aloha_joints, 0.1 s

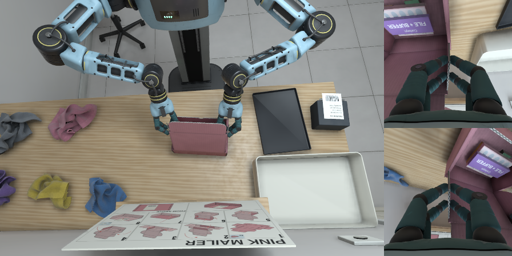R joints 103 36 -113 120 54 -66 -13, 508 -79 972, 58 7 -81, -27 96 -11, 0, tips 19 -5 131, 19 9 131, -19 8 131, -19 -6 130. L joints 72 53 -80 121 46 -73 -30, 529 149 971, 59 -9 -80, 19 98 3, 0, tips 19 8 131, 19 -6 131, -19 -8 131, -19 7 129. Torso joints 713. Base. Camera 745 79 1793, -27 -8 -96, 3 100 -9
[1.253, 0.920, -1.398, 2.107, 0.800, -1.272, -0.526, 0.00, 0.019, 0.008, 0.131, 0.019, -0.006, 0.131, -0.019, -0.008, 0.131, -0.019, 0.007, 0.129, 1.805, 0.631, -1.969, 2.087, 0.945, -1.151, -0.221, 0.00, 0.019, -0.005, 0.131, 0.019, 0.009, 0.131, -0.019, 0.008, 0.131, -0.019, -0.006, 0.130, 0.713, 0.000, 0.000, 0.000]

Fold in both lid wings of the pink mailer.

[1.263, 0.857, -1.381, 2.063, 0.827, -1.355, -0.422, 0.00, 0.019, 0.000, 0.127, 0.019, 0.005, 0.126, -0.019, 0.005, 0.125, -0.019, -0.001, 0.126, 1.768, 0.530, -1.909, 2.010, 0.995, -1.284, 0.043, 0.00, 0.019, 0.004, 0.127, 0.019, -0.004, 0.125, -0.019, -0.005, 0.125, -0.019, 0.003, 0.125, 0.713, 0.000, 0.000, 0.000]
